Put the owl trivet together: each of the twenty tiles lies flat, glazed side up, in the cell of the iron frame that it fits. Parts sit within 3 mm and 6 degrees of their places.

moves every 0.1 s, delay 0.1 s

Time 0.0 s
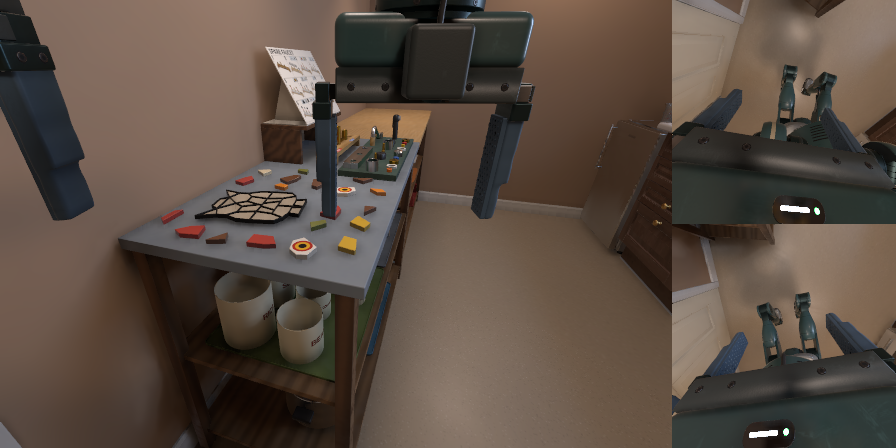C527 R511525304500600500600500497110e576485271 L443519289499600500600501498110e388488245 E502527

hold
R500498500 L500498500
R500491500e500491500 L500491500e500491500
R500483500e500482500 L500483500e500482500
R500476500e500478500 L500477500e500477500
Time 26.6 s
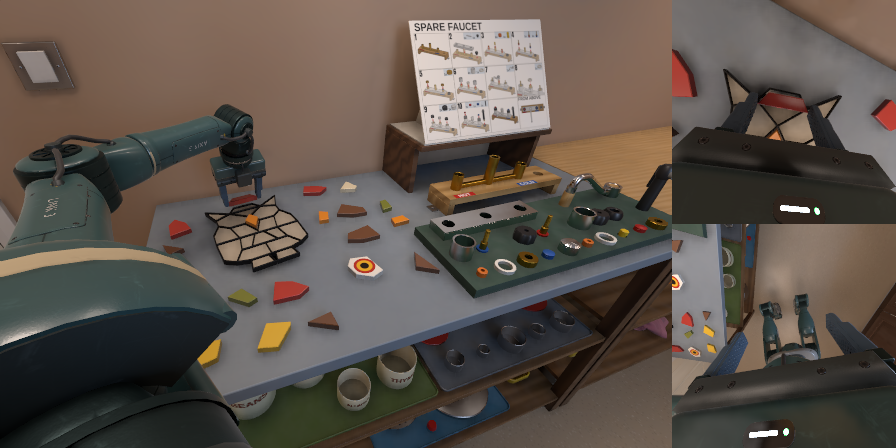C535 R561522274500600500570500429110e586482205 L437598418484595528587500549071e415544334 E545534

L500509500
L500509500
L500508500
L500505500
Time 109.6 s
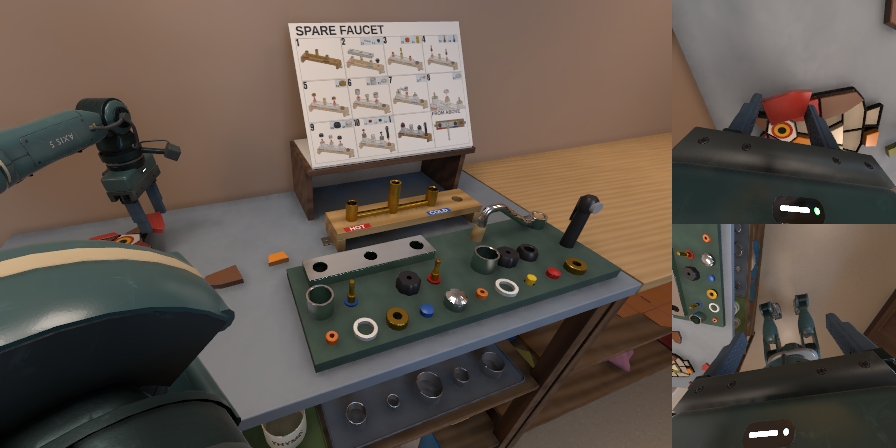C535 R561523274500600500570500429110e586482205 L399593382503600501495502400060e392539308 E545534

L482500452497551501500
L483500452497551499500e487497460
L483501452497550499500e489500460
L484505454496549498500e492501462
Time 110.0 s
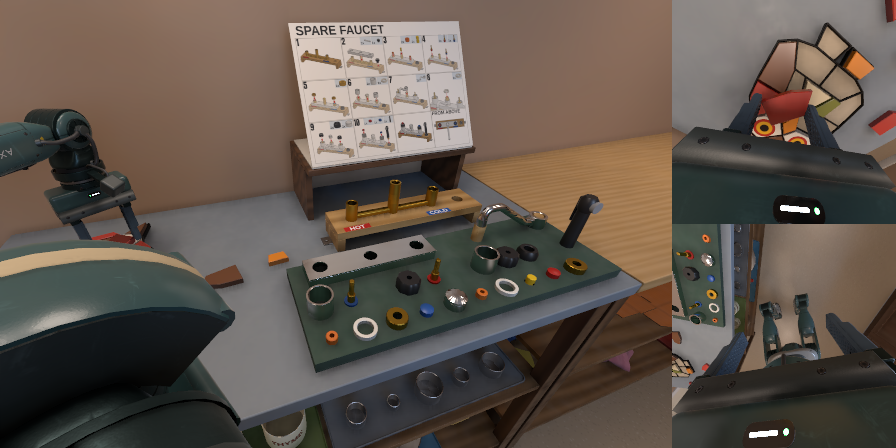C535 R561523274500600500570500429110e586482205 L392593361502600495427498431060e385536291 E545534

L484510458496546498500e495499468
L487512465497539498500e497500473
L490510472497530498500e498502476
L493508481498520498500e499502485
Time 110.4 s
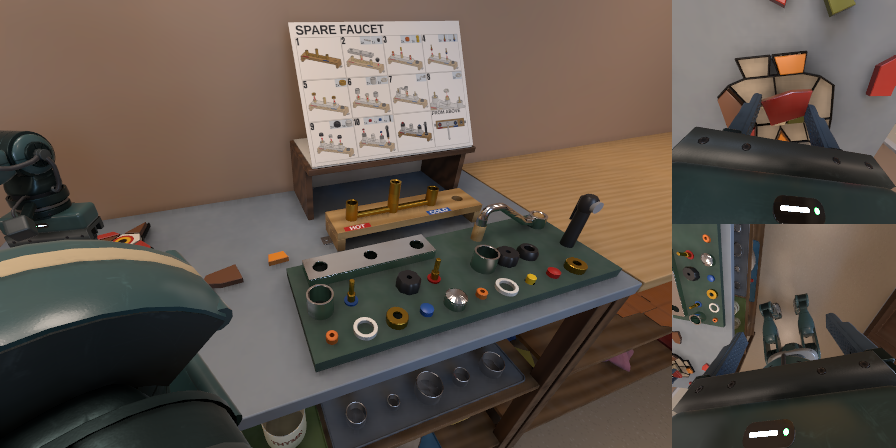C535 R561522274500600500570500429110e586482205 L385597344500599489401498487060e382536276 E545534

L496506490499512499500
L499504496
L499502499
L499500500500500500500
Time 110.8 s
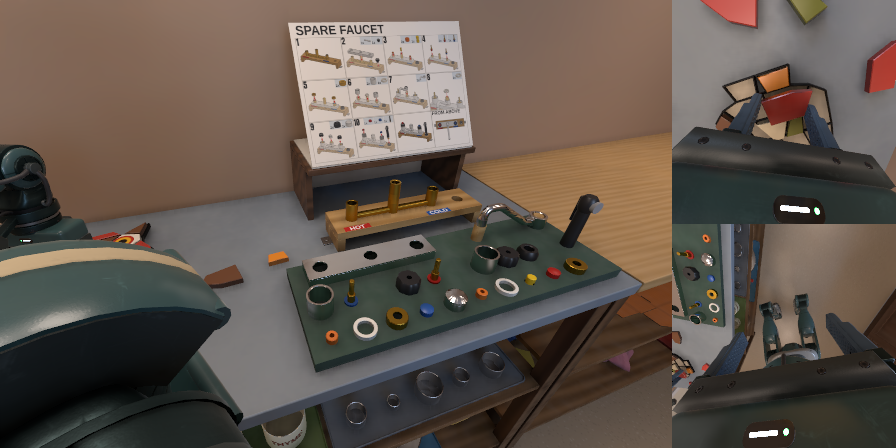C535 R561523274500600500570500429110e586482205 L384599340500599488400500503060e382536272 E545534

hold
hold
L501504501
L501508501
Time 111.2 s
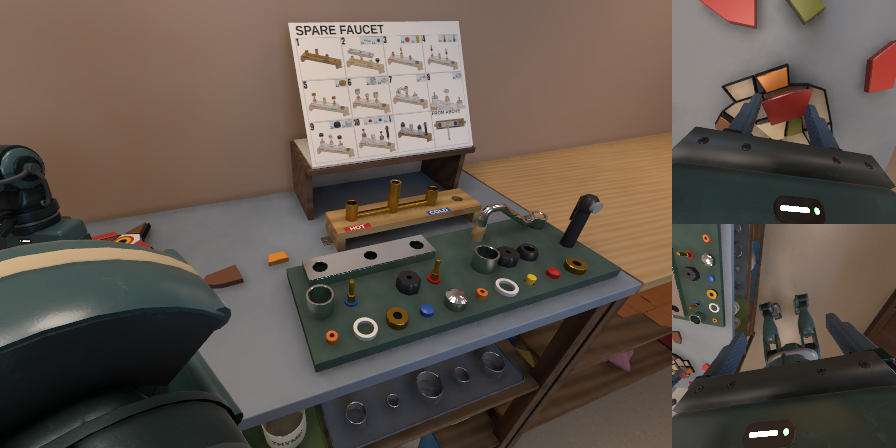C535 R561523274500600500570500429110e586482205 L384599340500599488400500503060e382536272 E545534

L500510501
L500509500
L500507500
L500505500
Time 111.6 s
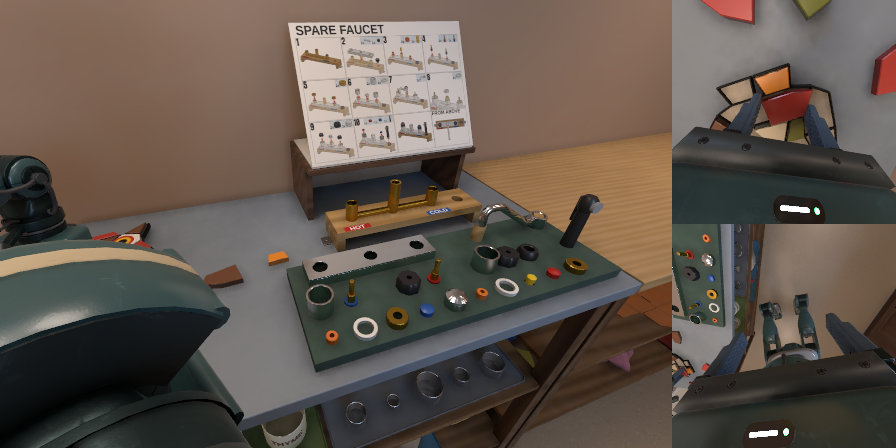C535 R561523274500600500570500429110e586482205 L384603340500599488400500503060e382537272 E545534

hold
L500501500500500500510
L500500500500500500505
hold
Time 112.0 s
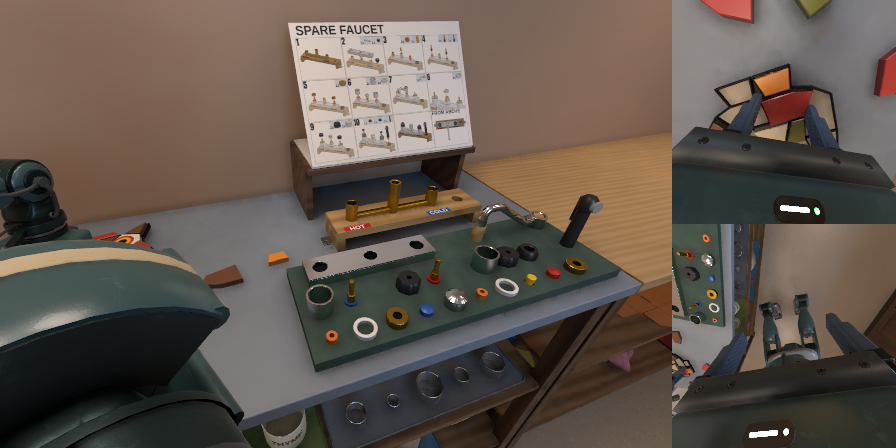C535 R561523274500600500570500429110e586482205 L384604340500599488400500503065e382537273 E545534

hold
hold
hold
L500494500
L502486500
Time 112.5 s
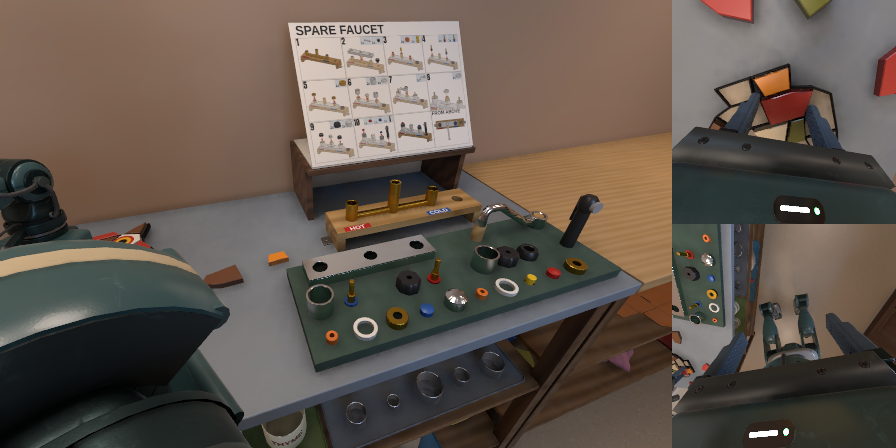C535 R561523274500600500570500429110e586482205 L384604340500599488400500503065e382537273 E545534

L511480499501495501497e500498495
L522478498501489501500
L536485496501482501500
L547495495502477502500
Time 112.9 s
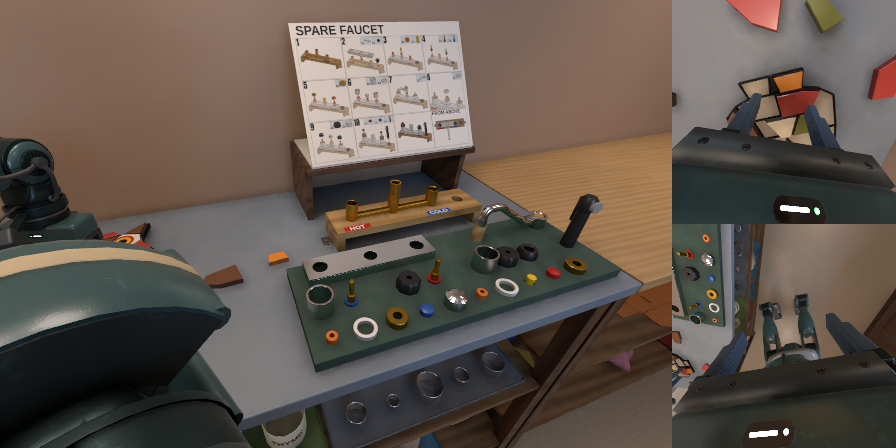C535 R561523274500600500570500429110e586482205 L391596340500599489400499491062e382536271 E545534

L553500495503474502500e500499501
L556501495503472502496e500500507
L557501495503471501500e501500514
L557500495503471501500e501501519
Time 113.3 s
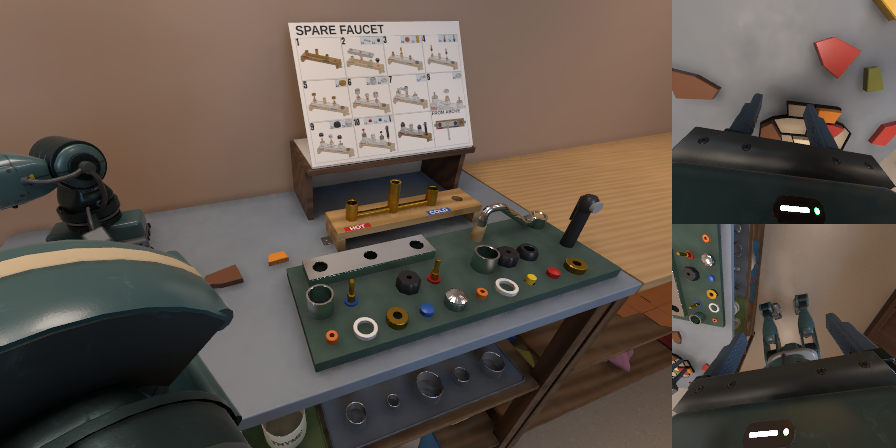C535 R561523274500600500570500429110e586482205 L414595337499600494411496454058e382534272 E545534

L554500496502473500500e502502525
L551501496502474500497e502501527
L543501496502478500500e504501527
L533500497502483500500e504502523
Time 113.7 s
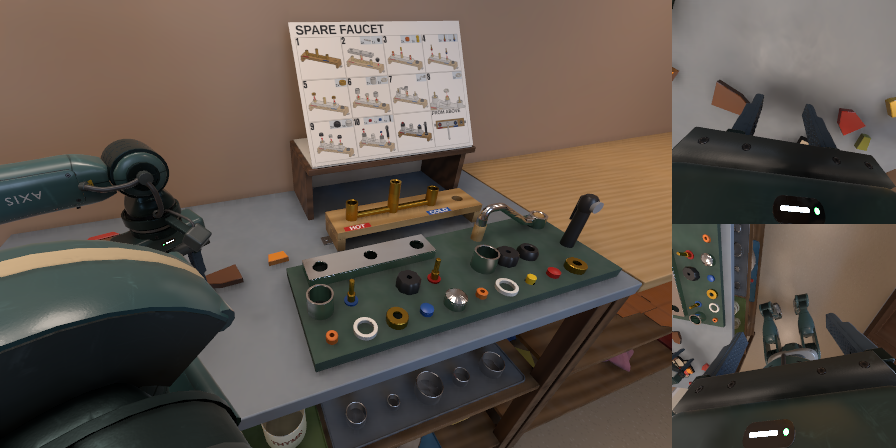C535 R561522274500600500570500429110e586482205 L437595336499600498436498423055e383535282 E545534

L522501498501488499500
L513503499500493499500
L505503500500497500500
hold
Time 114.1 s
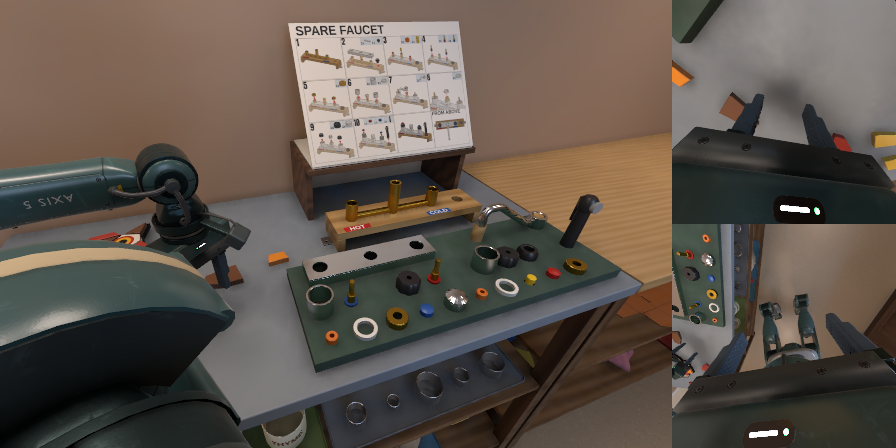C535 R561523274500600500570500429110e586482205 L445596335500600500448500415055e385536290 E545534

L500501500
hold
hold
hold
B500500503
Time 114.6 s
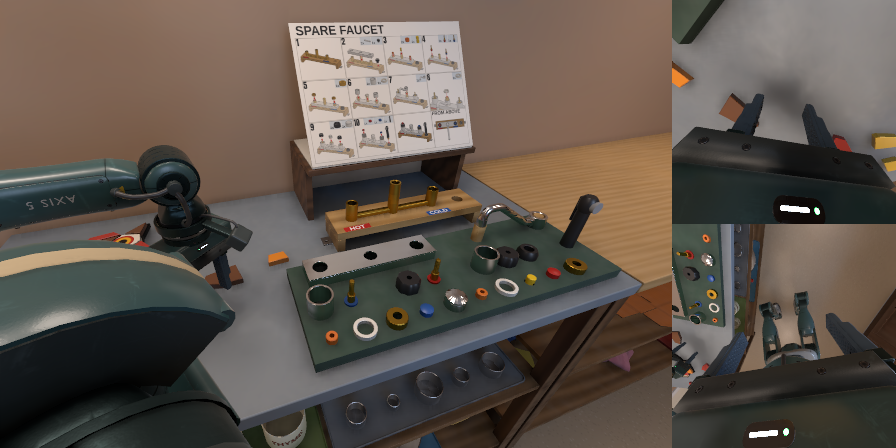C535 R561523274500600500570500429110e586482205 L445597335500600500448500415055e385535291 E545534

B501499512
B502497525
B504496539
B506495550
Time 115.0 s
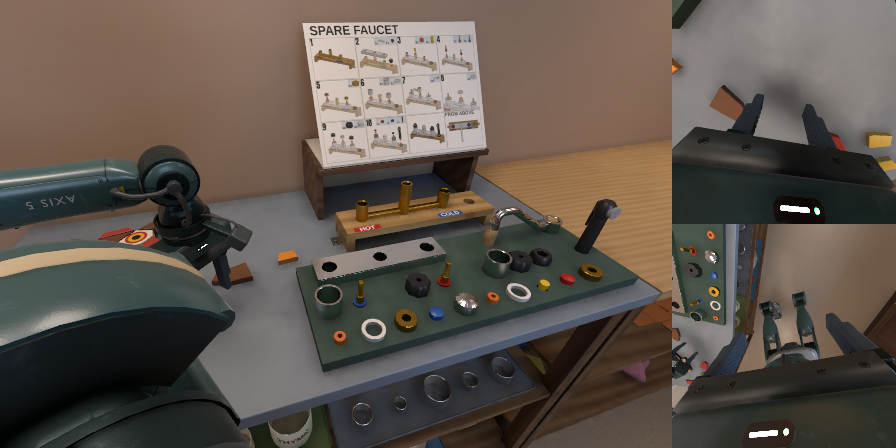C535 R561523274500600500570500429110e586482203 L445597335500600500448500415055e386535292 E545534

B507494560
B507493567
B508493572
B508493575
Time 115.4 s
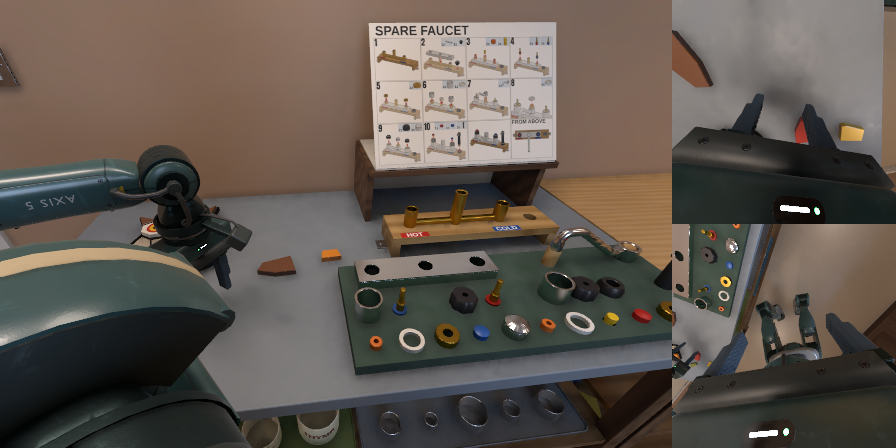C535 R561523274500600500570500429110e586482205 L445597335500600500448500415055e385535290 E545534

B508492575
B508492572
B507493567
B506495559
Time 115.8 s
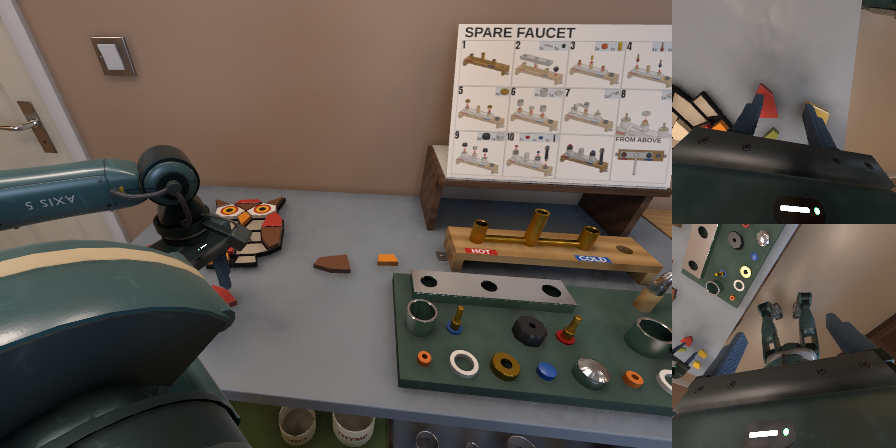C535 R561523274500600500570500429110e585482202 L445597335500600500448500415055e386535293 E545534

B506495550
B505496539
B503497526
B501499512
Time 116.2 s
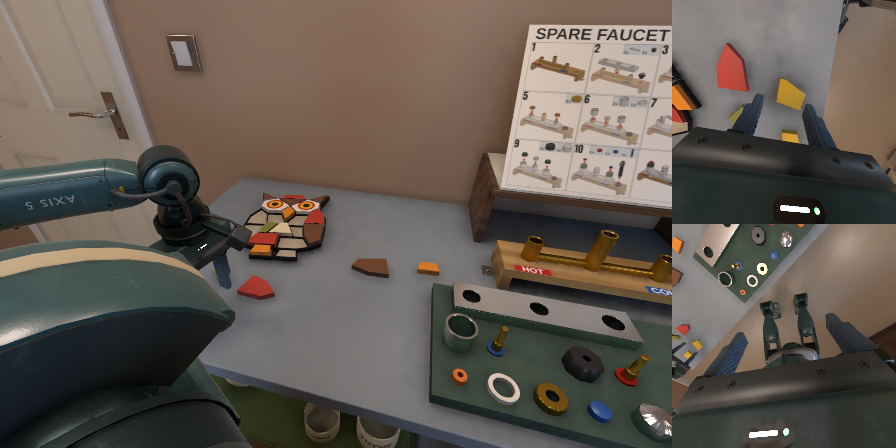C535 R561523274500600500570500429110e586482205 L445597335500600500448500415055e385535290 E545534

hold
hold
hold
hold
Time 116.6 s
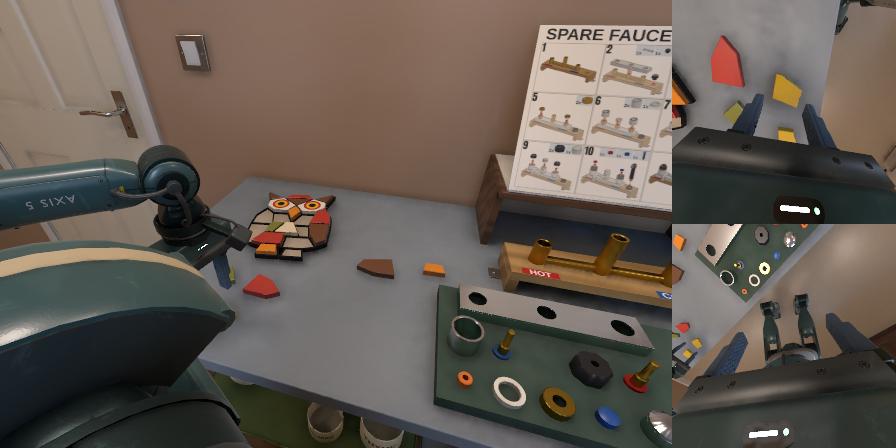C535 R561523274500600500570500429110e586482205 L445597335500600500448500415055e385535290 E545534

L500503498
L500506496500499500500
L500509496
L500511498
L500515499
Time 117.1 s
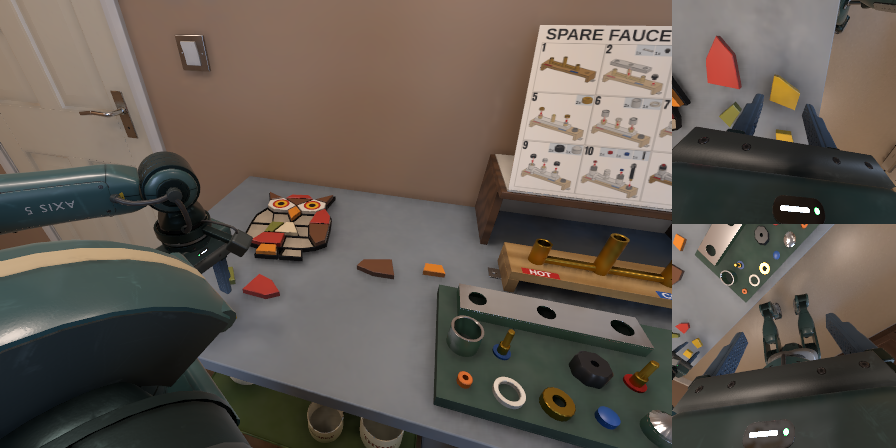C535 R561523274500600500570500429110e586482205 L445599334500600500449500414055e385535290 E545534

L500517500
L500513500
L500508500
L500504500
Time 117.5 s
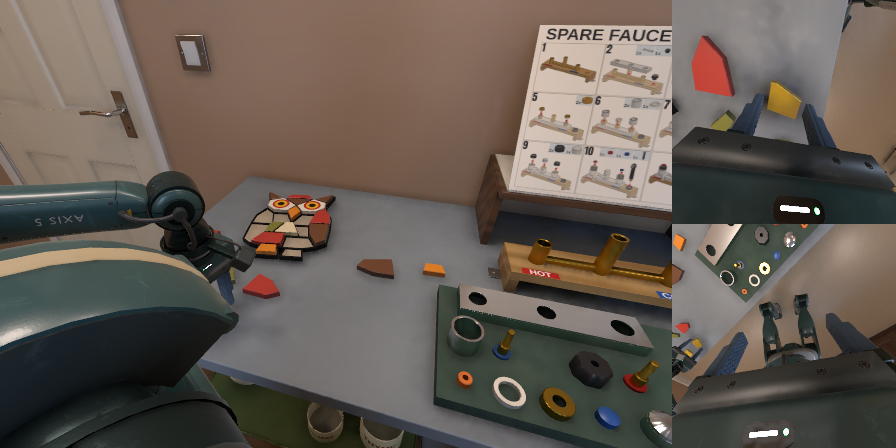C535 R561523274500600500570500429110e586482205 L445605333500600500449500414055e385535291 E545534

L500503500
hold
hold
L500500500500500500486
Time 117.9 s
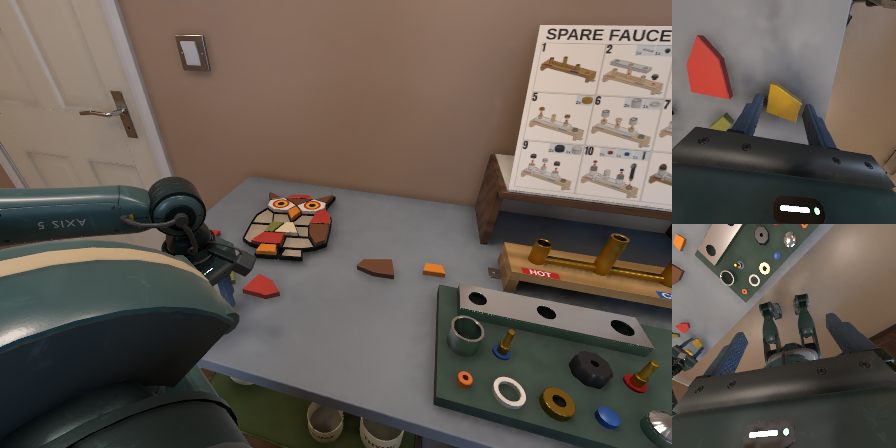C535 R561523274500600500570500429110e586482205 L445607333500600500449500414055e385534292 E545534

hold
hold
hold
hold
L500500500500500500495
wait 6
L500493500
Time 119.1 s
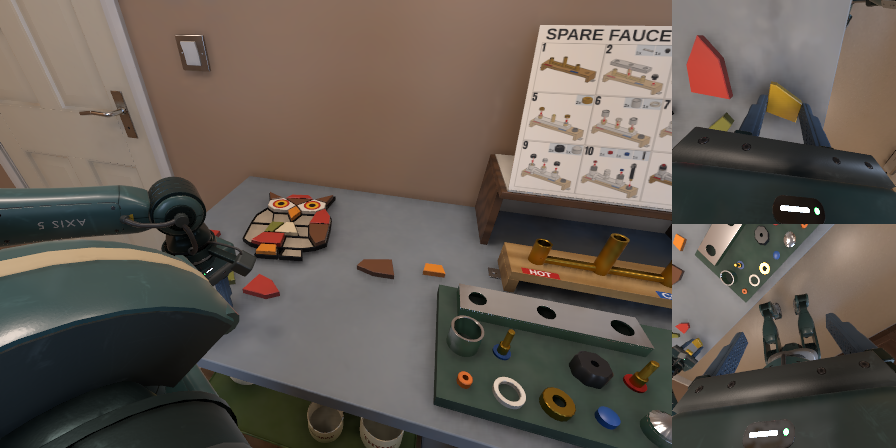C535 R561523274500600500570500429110e586482205 L445607333500600500449500414045e385534292 E545534

L501485502500501500500
L504479508500508499500e501506504
L507477516500518500500
L511477526500529500500
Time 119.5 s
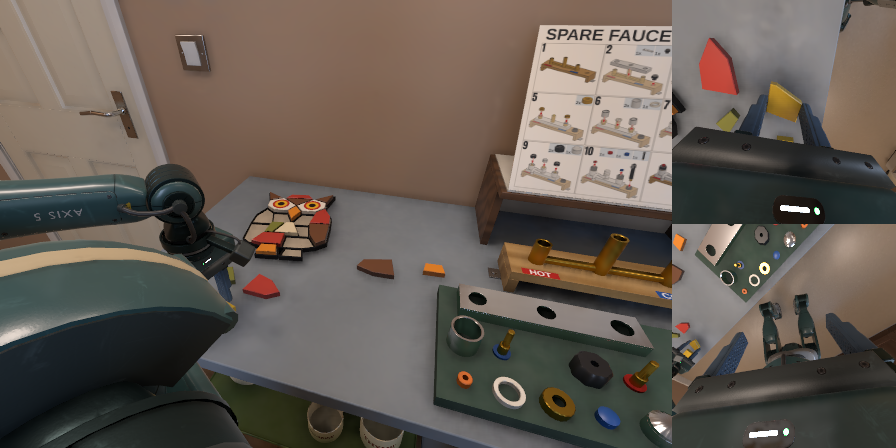C535 R561523274500600500570500429110e586482205 L446601335500600500445500417045e385536292 E545534

L515479534500537500500
L518487539500541500500
L519495540501544500500e519508538
L518499541501545499500e521508535
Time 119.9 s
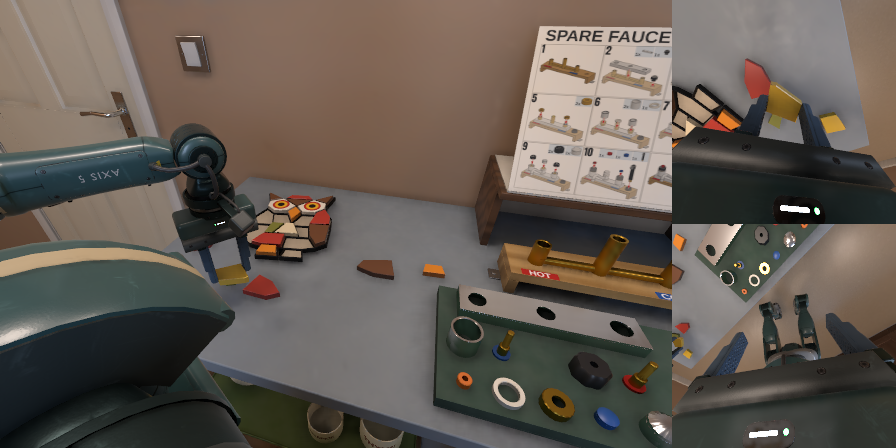C535 R561523274500600500570500429110e587482205 L451594346500600500415500447045e391537306 E545534

L518500542501546499500e522509534
L518501542501546500500
L518500541502545500500
L518500541501545500500
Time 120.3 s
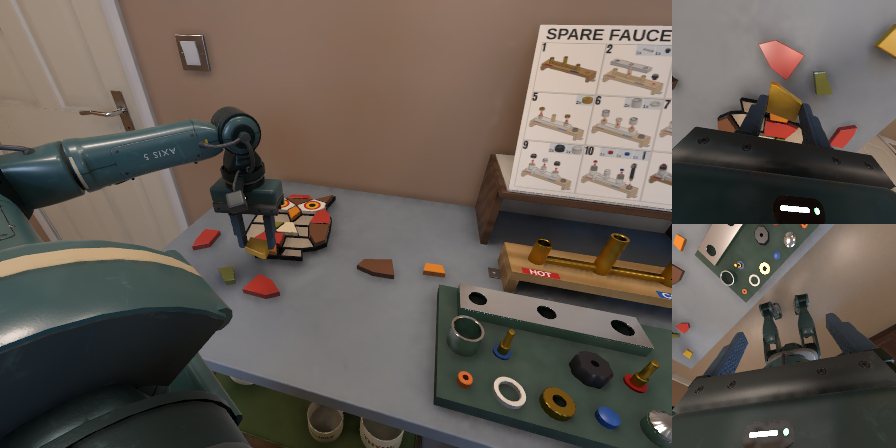C535 R561523274500600501570500429110e586482205 L460593367500600499402500521045e401541321 E545534

L518500541501546499500
L518500542501546499500
L517501542502545500500
L517505540502543500500
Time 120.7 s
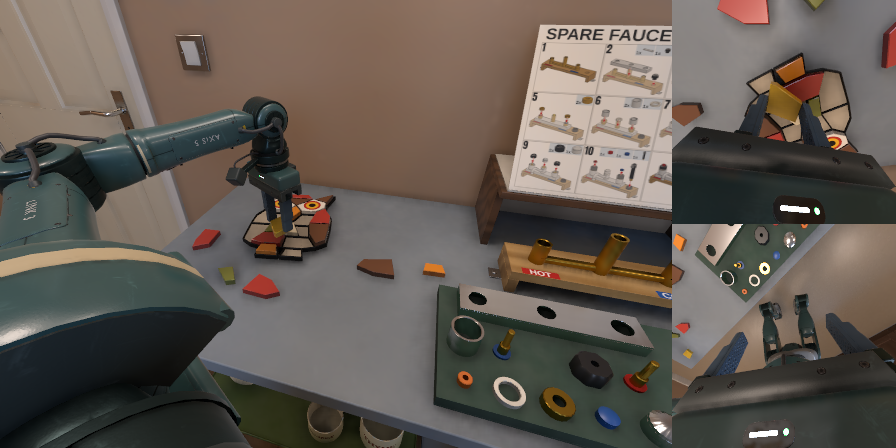C535 R561523274500600501570500429110e586482205 L468593384500600499437501578045e414543333 E545534

L516509537502541500500
L513510531501535500500
L510510525501527500500
L507509517501518500500
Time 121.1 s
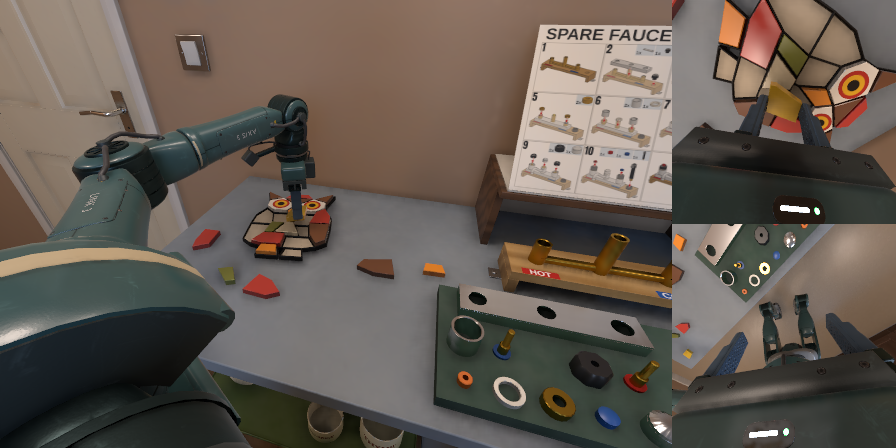C535 R561523274500600500570500429110e586482205 L475595400500600499491501600045e428546341 E545534

L504507510501511500500
L501504504
hold
hold
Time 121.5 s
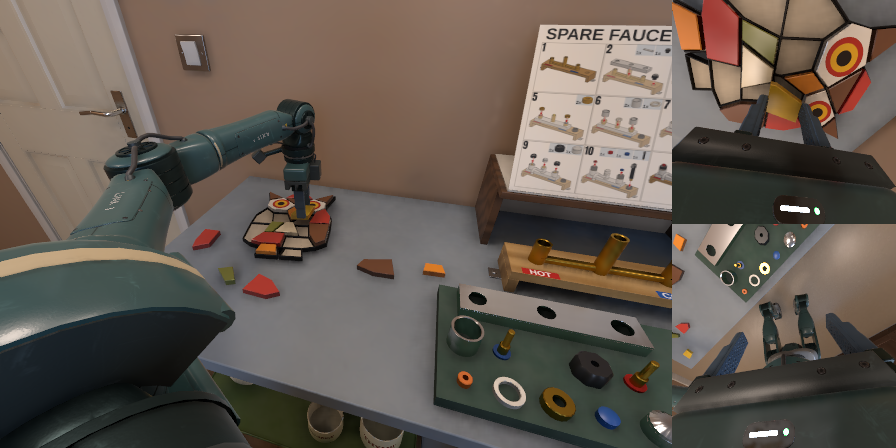C535 R561523274500600500570500429110e586482205 L477598405500600500510500599045e434547343 E545534

L500500500
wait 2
L499503502
L499506503
L499508502
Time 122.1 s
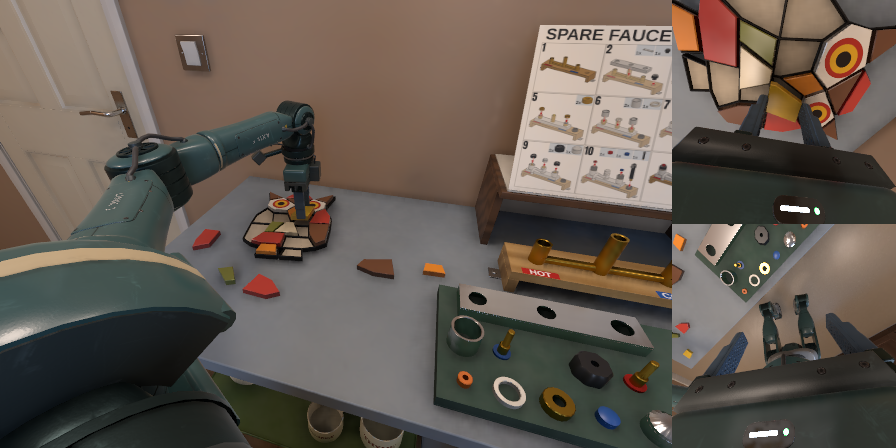C535 R561523274500600500570500429110e586482205 L477599406500600500510500599045e434547343 E545534

L500507501
L500505500
L500503500500500500510
L500501500500500500504
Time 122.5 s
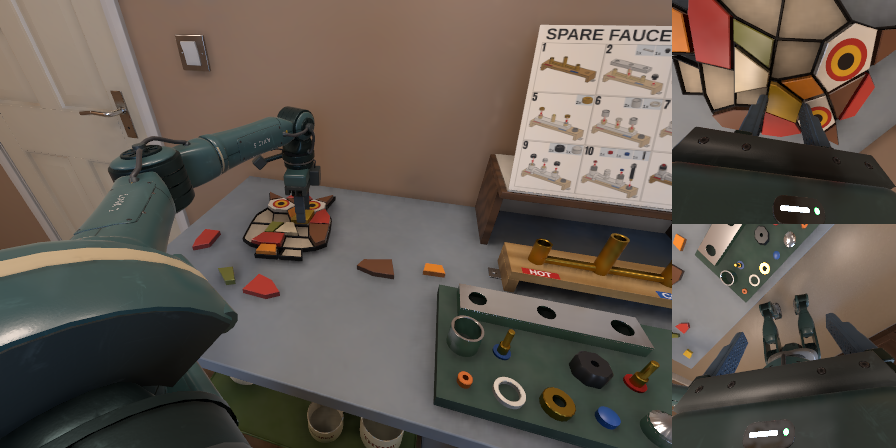C535 R561523274500600500570500429110e586482205 L477602406500600500510500599046e435548343 E545534

hold
hold
L500500500
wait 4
L500493500
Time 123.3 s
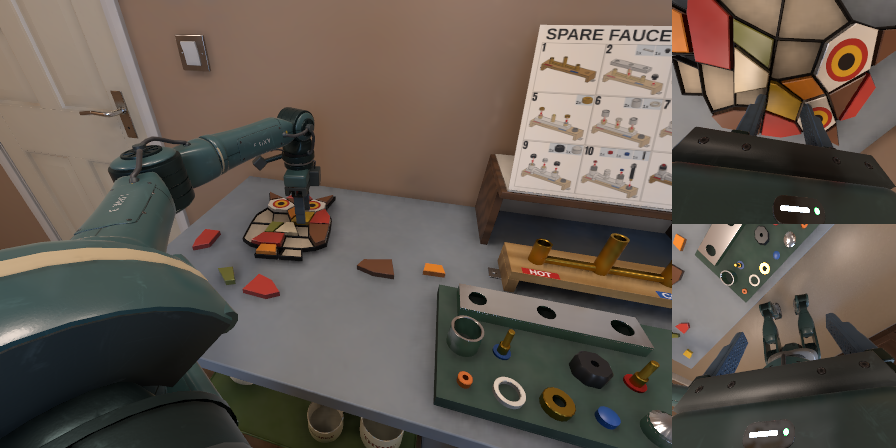C535 R561523274500600500570500429110e586482205 L477602406500600500510500599049e435548343 E545534

L501487499500502500507
L509484491500510500500
L518485482500520500511e496493499
L529490472501531500500e496494499
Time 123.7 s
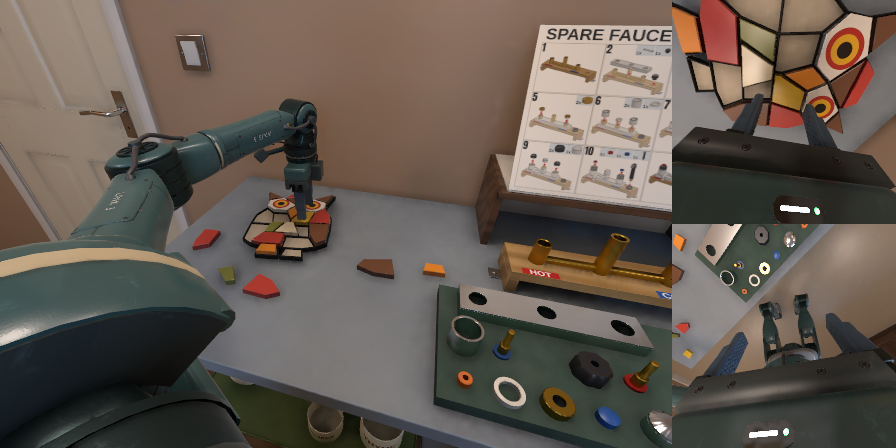C535 R561523274500600500570500429110e586482205 L478598404500600500516500599056e434547343 E545534

L537497463500541500506
L543500457500547500500
L546501456500550500507
L544505457500549500500
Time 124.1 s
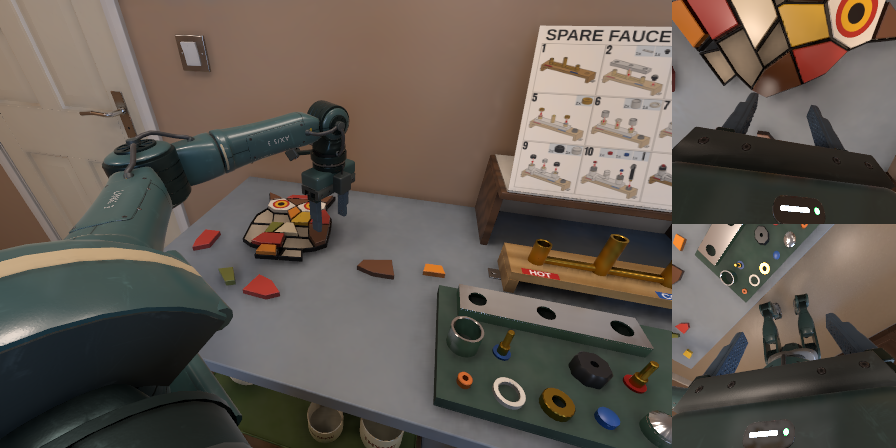C535 R561523274500600500570500429110e586482205 L496596387500600501574500567073e434546343 E545534

L541509460500545500506
L534511466500538500500
L527511473499530500500
L518509483499520499500
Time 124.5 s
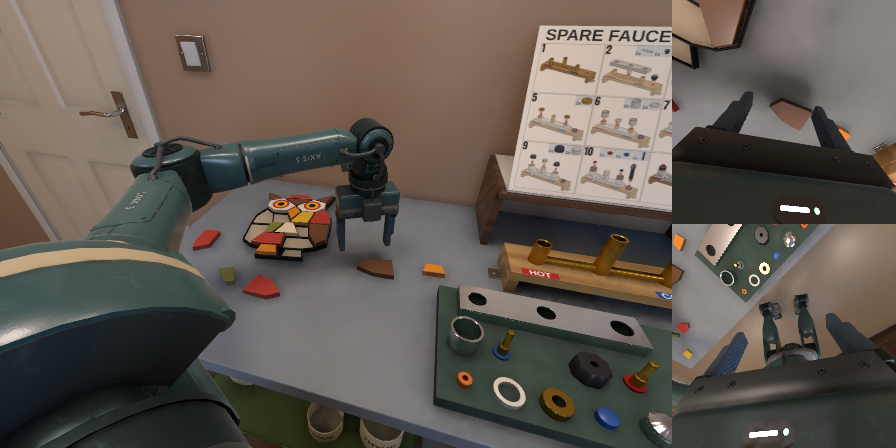C535 R561523274500600500570500429110e586482205 L512599371500600501599500510082e441548345 E545534

L511506491500511499500
L505504496500505500500
hold
hold
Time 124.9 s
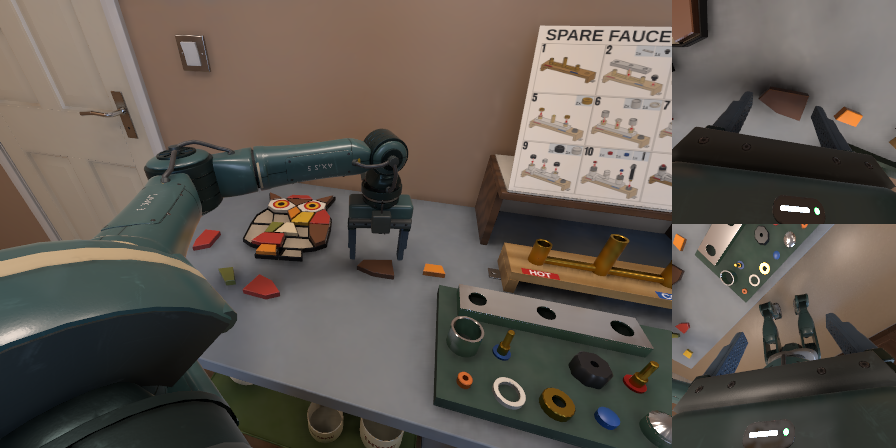C535 R561523274500600500570500429110e586482205 L516602367500600500600500495082e444549346 E545534

hold
L499506500
L499512501
L499512501
L500509500
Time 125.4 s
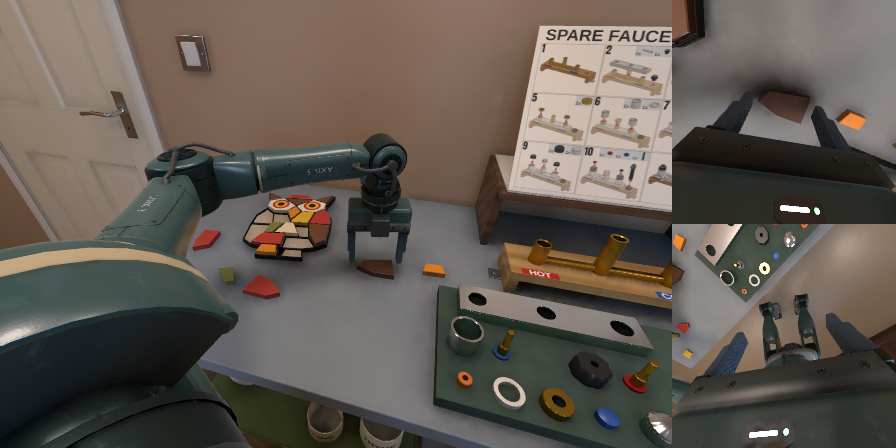C535 R561523274500600500570500429110e586482205 L516605368500600500600500495082e444550346 E545534

L500507500
L500504500
hold
hold
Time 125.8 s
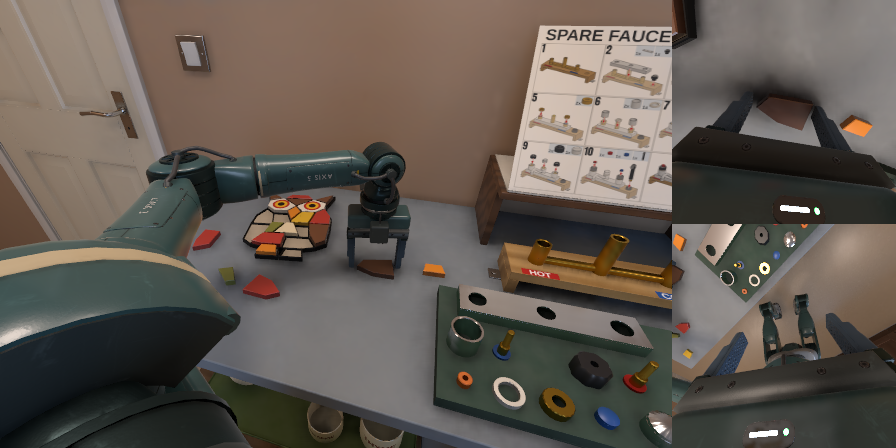C535 R561523274500600500570500429110e586482205 L516607368500600500600500495082e444551346 E545534

L500500500500501500486
hold
hold
hold
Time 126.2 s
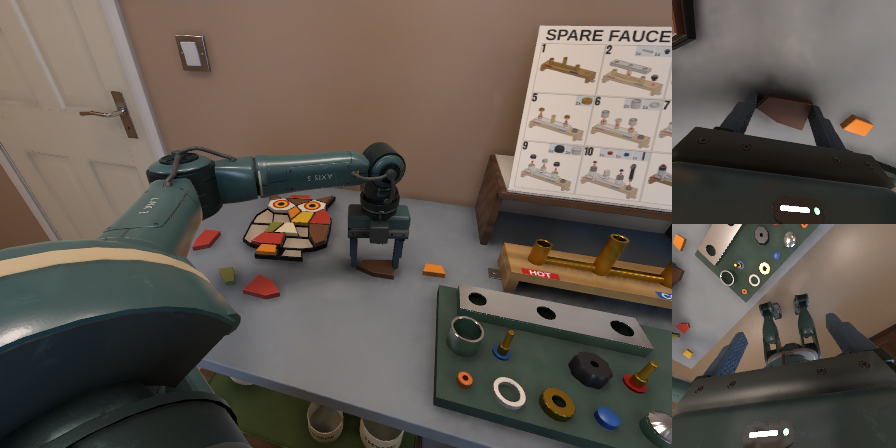C535 R561523274500600500570500429110e586482205 L516608368500600500600500494072e444551346 E545534

hold
L500500500500499500495
Le499497500
hold
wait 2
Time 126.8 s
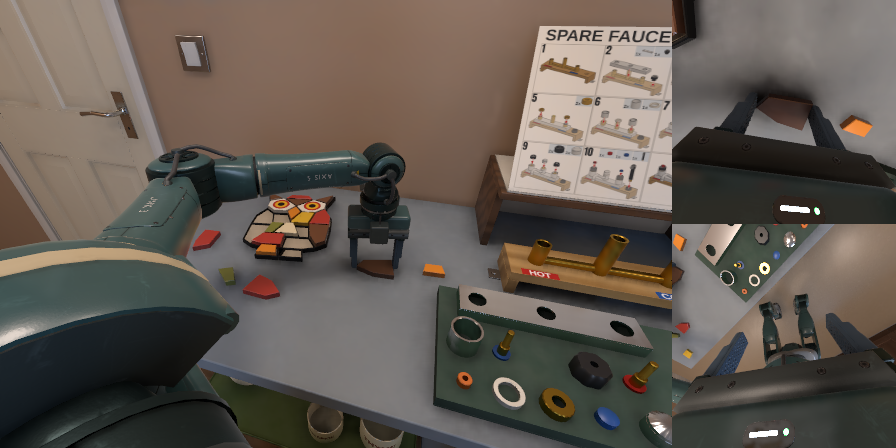C535 R561523274500600500570500429110e586482205 L516608368500600500600500495072e444551346 E545534

L500493500
L498486500
L490479503500494500500
L480475508500487500500
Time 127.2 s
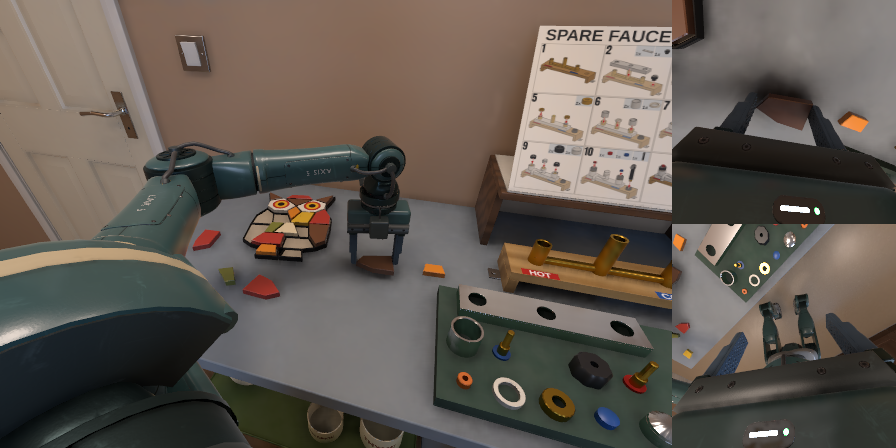C535 R561523274500600500570500429110e586482205 L515604368500600500600500496072e444550346 E545534

L467474513500479500500
L457476516500472500500
L450485518500468500500
L448494519499467500500
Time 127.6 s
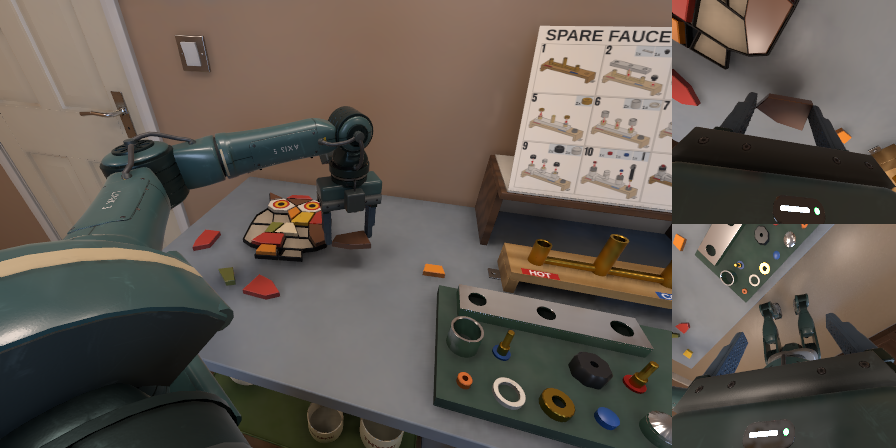C535 R561523274500600500570500429110e587482205 L500593374500600500595500530072e433546343 E545534

L447498520499466500500
L448500520500466501500
L448500520500466501500
L448501520500467500500
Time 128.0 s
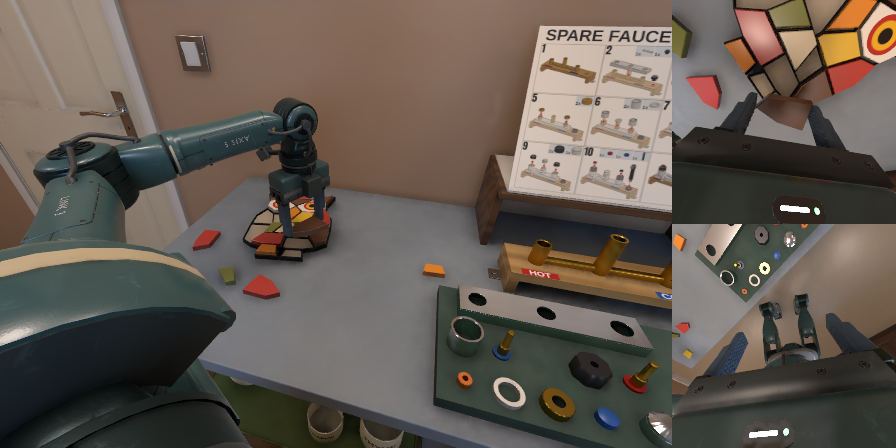C535 R561523274500600500570500429110e587482205 L477593382500600500568500573072e419544336 E545534

L449505519500468500500
L453510517500470500500
L461511514500475500500
L469511512500480501500
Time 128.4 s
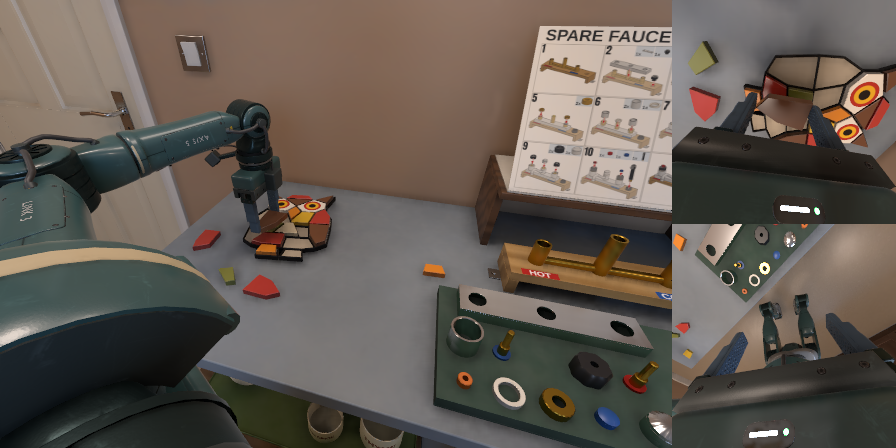C535 R561523274500600500570500429110e587482205 L458595389501600500532500595072e411543330 E545534

L480508508500487501500
L488506504500493500500
L495504502500497500500
hold
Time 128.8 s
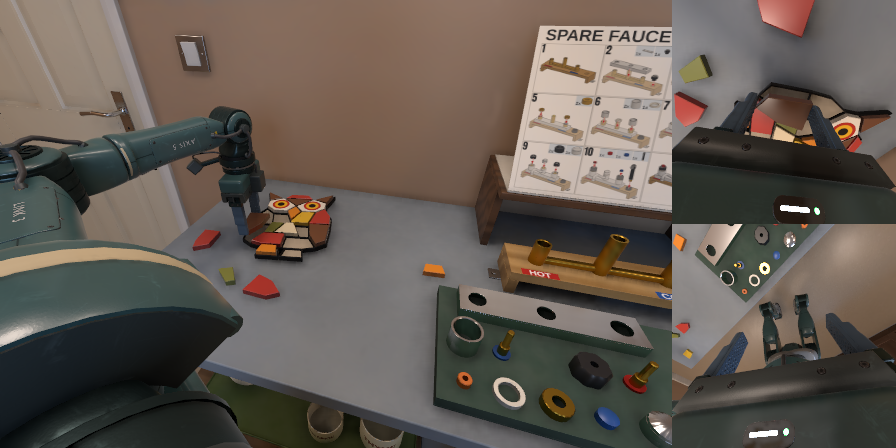C535 R561523274500600500570500429110e587482205 L448599393500600500510500599072e409542329 E545534

hold
hold
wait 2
L500504500
L500509499
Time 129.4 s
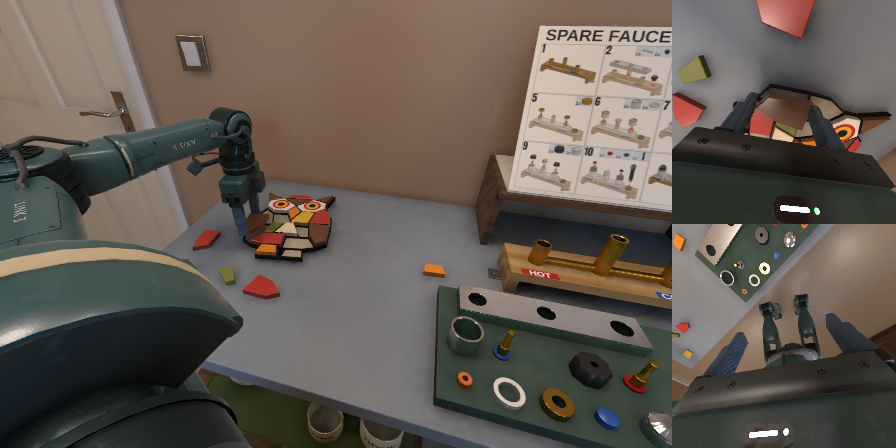C535 R561523274500600500570500429110e587482205 L448599393500600500510500599072e409543329 E545534

L500511499
L500510500
L500507500
L500504500
